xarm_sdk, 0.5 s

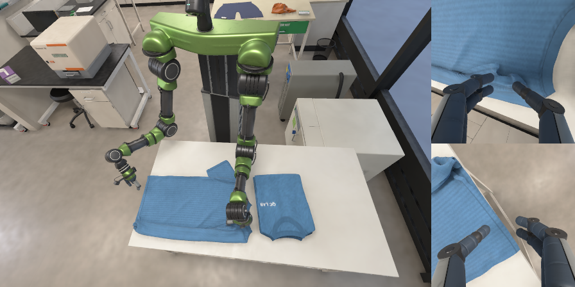R 561 -336 908, 20 -2 -98, -24 -97 -3, 43, tips 0 -31 146, 12 29 147, -12 30 147. L 562 283 877, 8 -33 -94, -24 91 -34, 31, tips 0 24 145, 12 -23 146, -12 -23 146. Base. Camera 775 346 1960, -50 -25 -83, -34 94 -8
right.set_servo_cartesian([561.3, -336.3, 908.1, -178.2, -11.5, -14.4])
right.set_gripper_position(293)
right.move_thumb(0.0, -31.0, 145.8)
right.move_index(11.5, 29.4, 147.0)
right.move_middle(-11.5, 29.6, 147.1)
left.set_servo_cartesian([562.4, 283.3, 877.1, -160.3, 0.0, -165.4])
left.set_gripper_position(206)
left.move_thumb(0.0, 24.4, 145.1)
left.move_index(11.5, -23.4, 146.4)
left.move_middle(-11.5, -23.3, 146.2)
base.move(0.0, 0.0, 0.0)

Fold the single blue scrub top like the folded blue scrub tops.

right.set_servo_cartesian([515.2, -329.4, 897.7, -179.6, -2.9, -36.9])
right.move_thumb(0.0, -30.6, 145.7)
right.move_index(11.5, 29.0, 147.0)
right.move_middle(-11.5, 29.2, 147.0)
left.set_servo_cartesian([562.2, 266.3, 872.2, -168.0, -0.1, -165.7])
left.move_thumb(0.0, 24.4, 145.0)
left.move_index(11.5, -23.5, 146.4)
left.move_middle(-11.5, -23.4, 146.1)
base.move(0.2, 0.1, 0.0)
